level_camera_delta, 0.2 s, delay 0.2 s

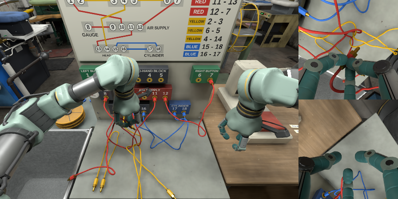R 291 432 292, 13 99 5, -93 14 -33, 27, tips 0 -21 146, 19 10 146, -19 10 146. L -80 438 375, -1 100 7, 89 4 -46, 2, tips 0 4 142, 10 -4 145, -12 -3 145. Base. Head 0 40. Camera 1532, 0 65 76, 100 0 0

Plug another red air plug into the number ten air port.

R500500500500500500501i500501500m500500500 L509494506506545504498t500494496i484507490m518506489 B500500500
